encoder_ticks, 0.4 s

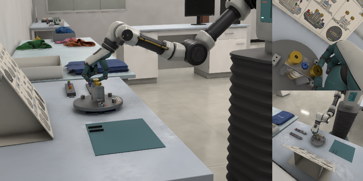R joints 45 6 71 0 -76 7, 662 -294 94, 0 0 -100, 99 -17 0, 8, tips 13 31 106, 18 63 108, 7 45 63, -10 42 56, -22 41 51. Torso joints 327. Base. Camera 1050 1013 407, -38 -89 -25, -92 40 -2
2565,2112,2852,2044,1179,2129,8,13,31,106,18,63,108,7,45,63,-10,42,56,-22,41,51,327,0,0,2048

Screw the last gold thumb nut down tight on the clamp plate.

2582,2054,2791,1829,1162,2411,0,20,46,98,20,47,99,7,45,63,-10,42,56,-22,42,51,327,0,0,2048
